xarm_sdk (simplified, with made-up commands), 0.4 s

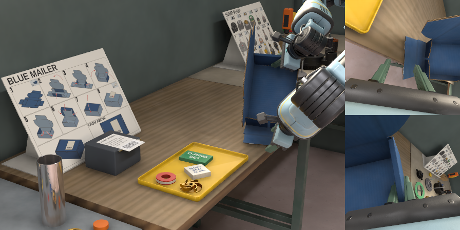R 463 -100 978, 72 -45 -53, 19 -60 78, 9. L 337 209 826, 56 -51 -66, 8 -76 65, 57. Base. Camera -187 1602 1436, 50 -79 -34, -85 -53 0
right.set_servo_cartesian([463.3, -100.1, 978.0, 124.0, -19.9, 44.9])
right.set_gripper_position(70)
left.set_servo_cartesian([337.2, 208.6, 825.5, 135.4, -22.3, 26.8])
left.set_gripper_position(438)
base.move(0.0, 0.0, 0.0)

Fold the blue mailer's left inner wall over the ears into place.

right.set_servo_cartesian([463.5, -100.2, 977.6, 123.3, -19.6, 45.2])
right.set_gripper_position(0)
left.set_servo_cartesian([312.5, 202.9, 748.5, 130.9, -16.1, 35.4])
base.move(0.1, 0.0, 0.0)
